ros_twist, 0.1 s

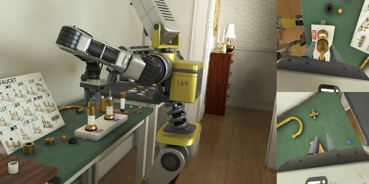R 489 -400 183, 40 -11 -91, -26 -97 0, 24. L 350 83 159, 0 0 -100, 98 -18 0, 48. Base. Camera -290 1269 502, 32 -92 -20, -94 -34 6

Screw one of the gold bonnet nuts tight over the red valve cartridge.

right_twist: {linear: {x: 0.000, y: 0.000, z: 0.000}, angular: {x: 0.00, y: 0.00, z: 0.00}}
right_gripper: {position: 0.024}
left_twist: {linear: {x: 0.000, y: 0.000, z: 0.000}, angular: {x: 0.00, y: 0.00, z: 0.00}}
left_gripper: {position: 0.048}
cmd_vel: {linear: {x: 0.000, y: 0.000}, angular: {z: 0.00}}
